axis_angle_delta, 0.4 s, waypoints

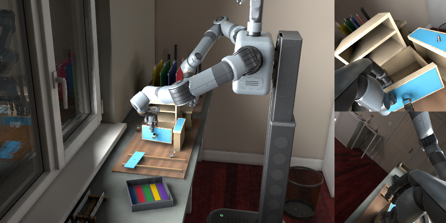R 331 -67 217, -5 25 -97, -17 95 26, 25, tips 17 26 124, 25 67 125, 6 67 125, -13 40 66. L 525 15 90, -9 -2 -100, 7 100 -3, 4, tips 15 -38 122, 24 -58 124, 6 -59 125, -14 -42 56. Base. Camera 99 1905 967, 17 -91 -37, -98 -18 1

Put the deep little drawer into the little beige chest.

right position: 0.0 0.0 0.0; gripper: 2.5; thumb: 0.0 0.0 0.0; index: 0.0 0.0 0.0; middle: 0.0 0.1 0.0; ring: 0.0 0.0 0.0
left position: -0.1 -0.2 0.0; rotation: -0.78 0.22 0.58 0.5; gripper: 0.0; thumb: 0.7 -3.1 -1.6; index: -0.2 1.9 -0.9; middle: 0.0 1.9 -1.1; ring: 0.0 0.0 0.0
base: 0.0 0.0 0.0
